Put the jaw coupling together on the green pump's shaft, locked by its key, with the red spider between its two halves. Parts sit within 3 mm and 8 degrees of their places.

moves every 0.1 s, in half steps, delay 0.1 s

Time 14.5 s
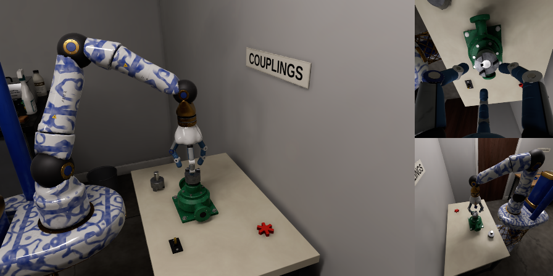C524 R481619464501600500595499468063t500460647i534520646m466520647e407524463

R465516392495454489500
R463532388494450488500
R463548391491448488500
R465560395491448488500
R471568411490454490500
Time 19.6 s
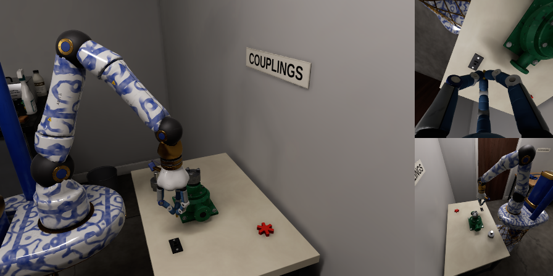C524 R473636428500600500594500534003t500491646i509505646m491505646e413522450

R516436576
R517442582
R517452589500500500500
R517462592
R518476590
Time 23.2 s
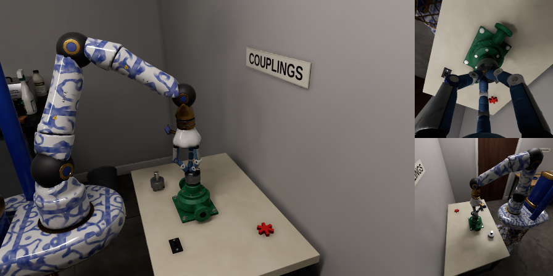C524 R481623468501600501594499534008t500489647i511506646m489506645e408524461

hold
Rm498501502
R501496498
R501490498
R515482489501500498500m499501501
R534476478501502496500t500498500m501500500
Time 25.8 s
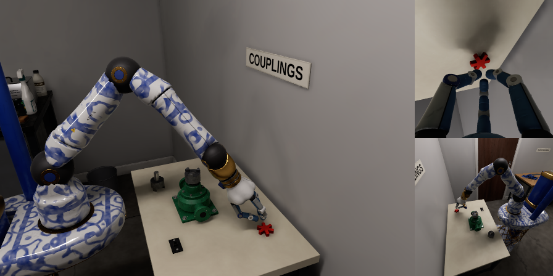C524 R535648435554584502584447513010t500487647i511506647m489507647e443539445

R522512504499500529500t500488500i510506500m490506500
R525516503498502543500t500484500i514508500m486508500
R523524502498502553500t500485500i514508500m486508500
R520530500497502555500
R514532498498502546500
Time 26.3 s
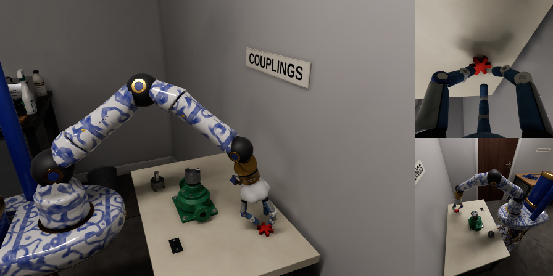C524 R540652435526597501596474513041t500471647i524514647m476514647e454555457

R507530500499502532500
R502522501500500517500
R500514503501500506500
hold
R500500500
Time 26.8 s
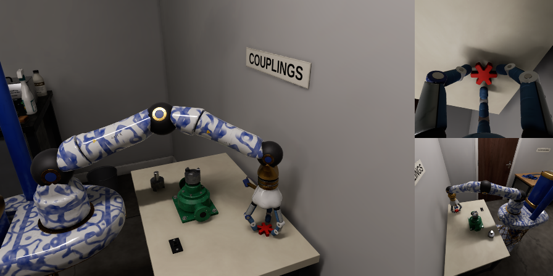C524 R541659435500600499599500512052t500466647i529517647m471517647e464573452

hold
hold
R500504500t500503500i497499500m503498500
R500510500502500501500t500505500i496498500m505497500
Rt500505500i496498500m505497500
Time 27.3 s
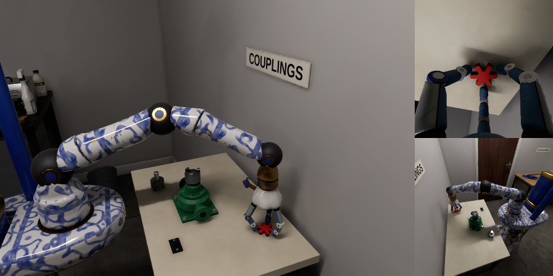C524 R541659435501600500599499512051t500467647i529517647m471517647e464573452

Rt500505500i496497500m505497500
R500500500t500505500i496497500m505497500
Rt500505500i496497500m505497500
Rt500505500i496498500m505497500
Rt500501500i495498500m506497500
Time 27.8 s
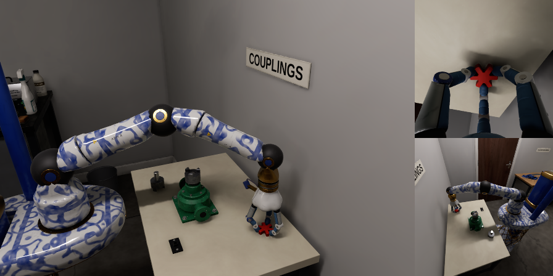C524 R541661435500600500599500512033t500476647i522512647m479512647e465574451

Ri495498500m506496499
Rt500504499i497498499m505497498
R500496500t500510497i491495496m510494495
R500488500t500515494i485492492m516491491
R497476500t500515493i483491491m518489490
R496464502t500513494
R484450508500498500500t500510496i488494494m514491493e483466517
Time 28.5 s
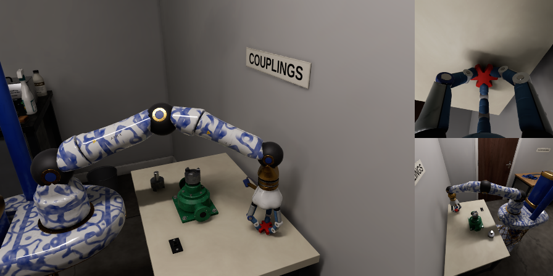C524 R541659435500600500599500512027t500479646i519510646m482511647e464572451

R471436516500496500500
R451426529500492500500
R440424535499490502500t500511495i486493494m515490492
R430428541500490503500t500512495i485492493m516489491
R425432544500490503500
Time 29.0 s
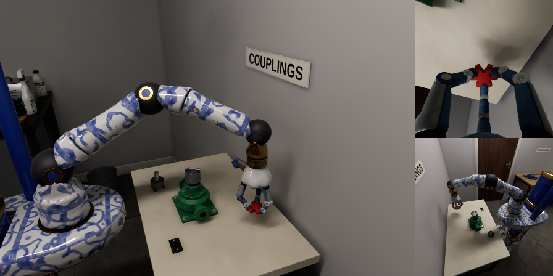C524 R531641441501600500599499517026t500479646i519510646m482511647e455557458

R421436546500488503500m516490491
R418442547499488502500e419434525
R417448548499488502500e416440520
R415452552500488503500e414444509
R409460553500490503500e414446499
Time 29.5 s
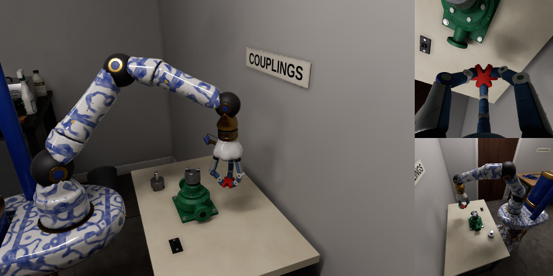C524 R511625453501600500596499527026t500479646i518510646m482510646e433537464

R411468551500490503500e416452493
R416480550500490503500
R423490548500492503500
R442500535
R465504521
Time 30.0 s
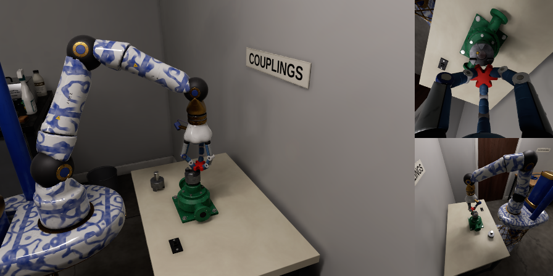C524 R490618465500600501594500535025t500479646i519510646m482510646e412525461

R485504511
R495502504500500500500
hold
hold
R502504501497500500500
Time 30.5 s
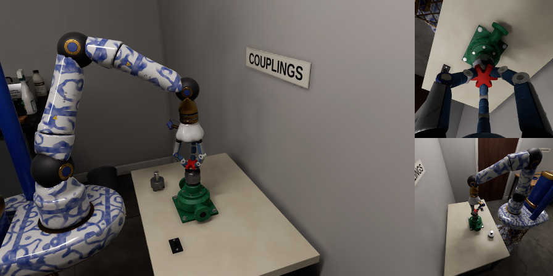C524 R483619469500600501593500536025t500479646i519510646m482510646e409523460

R502510501496502499500
R502514501496502499500t500510496i488495495m513491494
R500514500497502500500t500508497i490497496m510493495
R500514500
R500512500i491496496
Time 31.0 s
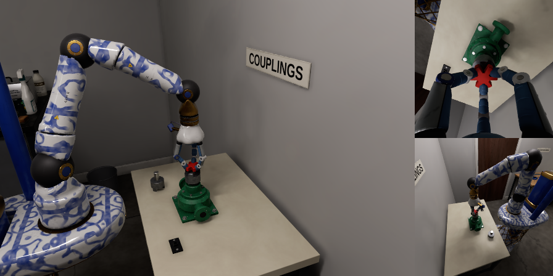C524 R483621469500600498594501535026t500479646i518510646m482510646e409525462

R500512500
R500512500t500509496i490495496m513493494
R500512500t500510495i489494495m514492493
R500510500t500512495i487493494m516491492
Rt500512495i486493493
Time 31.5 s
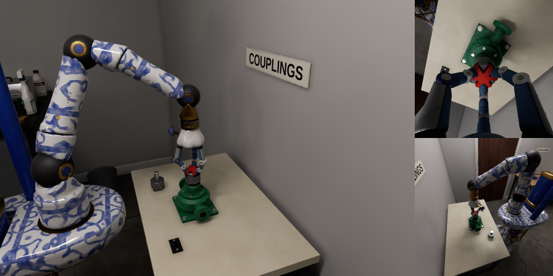C524 R483625469500600498594501534026t500479646i518511646m482510646e411526464

hold
hold
Rt500506497i493496497m509495496
Rt500499500i500499500m501500500
Ri501500500m499500500
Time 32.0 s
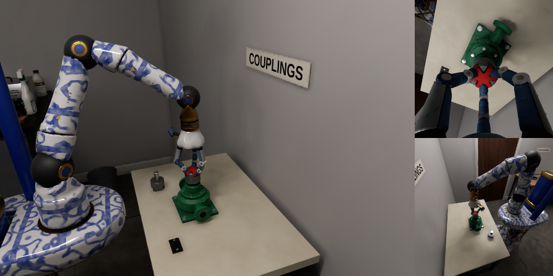C524 R483625469500600498594501534025t500480646i518511646m482510646e411526464

Rt500499500i501501500m499501500
Rt500499500i502501500m498501500
Rt500498500i502502500m497502500
Rt500495500i505503500m495503500
Rt500494500i506503501m495504500
Rt500494500i505503501m496503500
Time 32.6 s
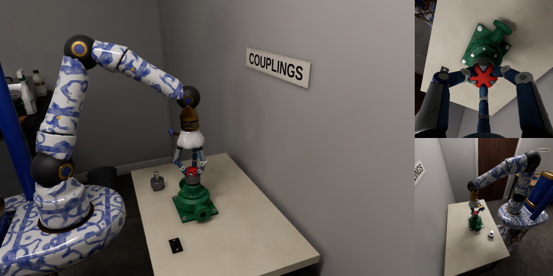C524 R483625469500600498594501534037t500474646i523513646m477513647e411526464

Rt500498500i501501500m499501499
Rt500501500i499500500
Ri499499500m501499500
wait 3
R501494498t500494500i505503500m495503500
R500486500t500488500i510506500m490506500
R495474504t500488500i511506500m489506500
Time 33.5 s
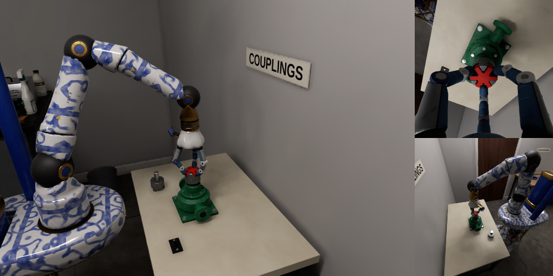C524 R483625469500600498594501534043t500470646i526515647m474515647e411526464

R486464509501498498500i507504500
R461466523505492496500
R438478537508484493500
R422494545512478491500
R420508548514476488500
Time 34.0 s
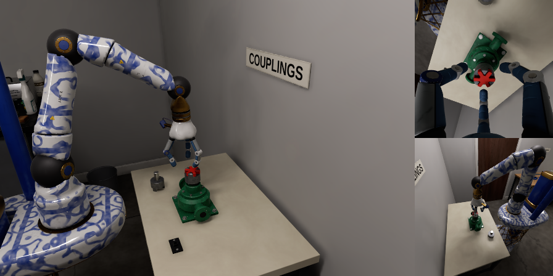C524 R477618473502600500592498538067t500458646i536520647m464520647e402520455

R420516548515476486500
R420522548514476488500
R421528546512476487500
R424534546511476485500
R430538541511478485500
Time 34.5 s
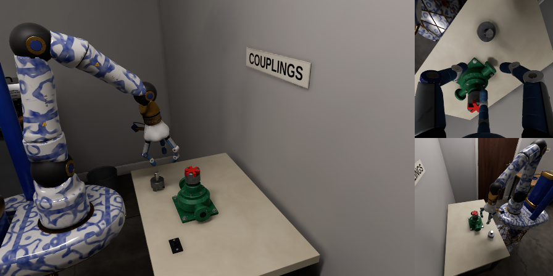C524 R454622487514598515579480558067t500458646i536521647m464520647e394516434

R438540537510482490500
R457534525506490495500
R475524514502496497500
R488512506
hold
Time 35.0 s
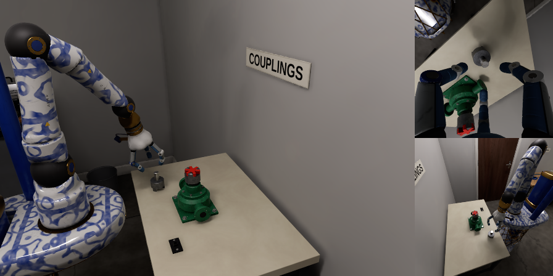C524 R441632495520595523569469566067t500458646i536521647m464520647e393516433

hold
hold
R507506508499504504500
R515516513496510509500
R521534518486522519500
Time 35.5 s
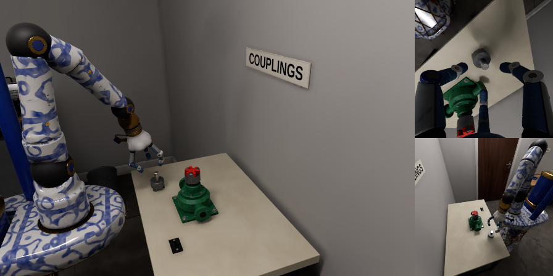C524 R440632496520595523569470566067t500458646i536521647m464520647e393516436

R523548519478534526500e505530642
R517558517477538528500e512542643
R509558512481534523500
R503552502487522515500
R500544500
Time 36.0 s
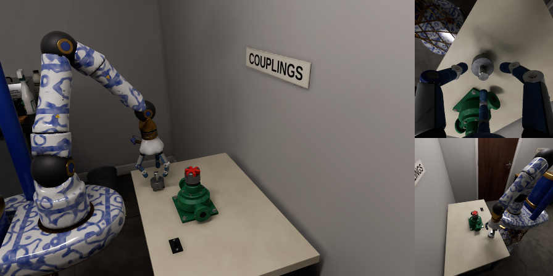C524 R444646500502600503589497546067t500458646i536521647m464520647e395524468

R498536499
R500532500500500500500
R500524500
R500516500
hold
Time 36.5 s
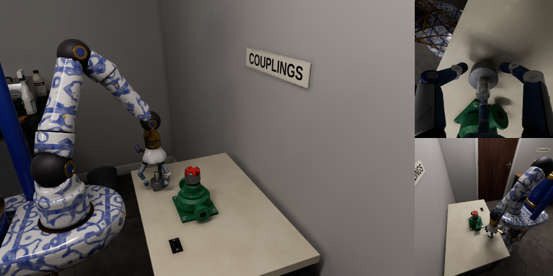C524 R444656500499600500591501542067t500458646i536521647m464520647e399529476

hold
hold
R500500500501500498500t500505500i496498500m505498500
hold
Rt500505500i496498500
